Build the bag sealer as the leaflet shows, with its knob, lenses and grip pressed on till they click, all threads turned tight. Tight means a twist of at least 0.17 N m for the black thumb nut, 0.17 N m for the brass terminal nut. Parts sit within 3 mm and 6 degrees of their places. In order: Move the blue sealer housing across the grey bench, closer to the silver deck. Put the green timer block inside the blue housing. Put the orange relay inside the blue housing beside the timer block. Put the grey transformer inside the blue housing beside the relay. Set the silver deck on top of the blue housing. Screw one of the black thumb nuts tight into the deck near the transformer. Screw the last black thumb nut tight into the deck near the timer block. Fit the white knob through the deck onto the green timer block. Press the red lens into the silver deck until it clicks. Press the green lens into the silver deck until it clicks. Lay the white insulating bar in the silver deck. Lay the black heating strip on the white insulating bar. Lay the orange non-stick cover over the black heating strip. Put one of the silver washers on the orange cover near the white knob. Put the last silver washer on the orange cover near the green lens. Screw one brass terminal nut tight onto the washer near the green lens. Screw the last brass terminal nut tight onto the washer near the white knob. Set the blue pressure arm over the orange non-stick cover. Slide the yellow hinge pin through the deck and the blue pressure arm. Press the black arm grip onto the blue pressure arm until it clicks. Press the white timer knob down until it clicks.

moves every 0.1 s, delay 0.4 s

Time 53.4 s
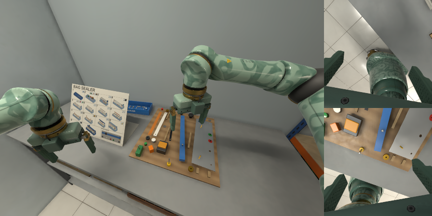C535 R526573324500600499596500528110e596527311 L423591306500600499596500529110e377546251 E483535

hold
L496499494500498500500
L490498485500495500500
R500499499 L483496474500492500500
L477494464500489500500
L475494458500487500500
L475494455500486500500
L477493453499485500500
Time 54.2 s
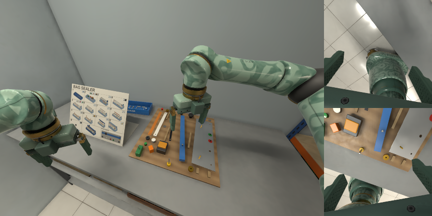C535 R526573324500600499596500528110e596527311 L419590300500600499593500536110e373545245 E483535

L479493452499485500500
L482493452499486500500
L485493453499487499500
L489494461500489500500
